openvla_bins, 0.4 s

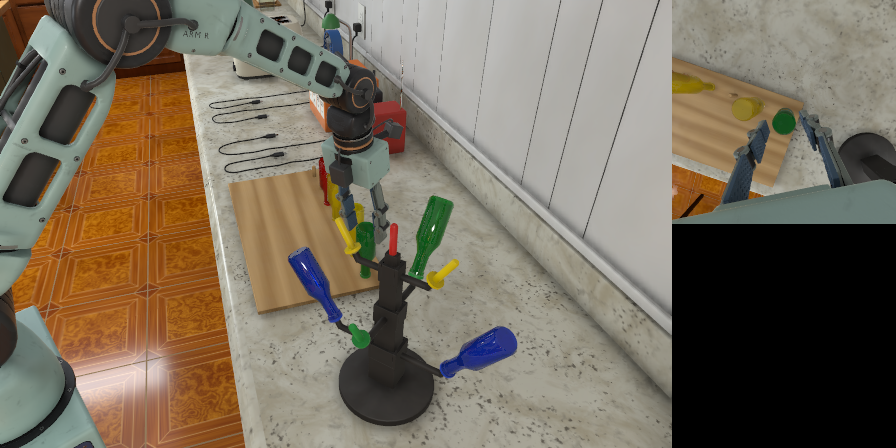R 53 2 939, 13 72 68, 77 36 -53, 55. Base. Camera 680, -2 -81 -58

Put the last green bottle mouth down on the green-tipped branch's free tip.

129 134 134 128 128 128 102 128 128 128
